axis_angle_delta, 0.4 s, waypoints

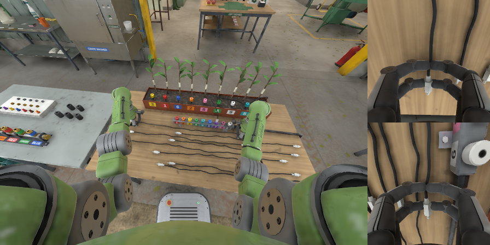R 502 -368 822, 1 1 -100, 99 -15 0, 0, tips 20 -11 129, 18 3 129, -18 9 127, -18 -15 129. L 597 333 822, 0 0 -100, -99 13 0, 0, tips 19 8 128, 18 -5 129, -18 -12 128, -18 12 127. Base. Head 0 55. Camera 105 0 1526, 57 0 -82, 0 -100 0

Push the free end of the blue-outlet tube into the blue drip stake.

right position: 0.1 0.0 -0.1; rotation: 0.07 1.00 0.01 0.1; thumb: -0.1 2.4 -2.0; index: 0.0 -3.2 -3.4; middle: 0.0 -3.1 -2.7; ring: 0.0 3.5 -3.0
left position: 0.1 0.0 -0.1; rotation: -0.29 0.96 -0.01 0.1; gripper: 0.1; thumb: -0.1 -2.3 -1.9; index: 0.0 3.3 -3.3; middle: 0.0 3.4 -2.8; ring: 0.0 -3.3 -2.7
base: 0.0 0.0 0.0
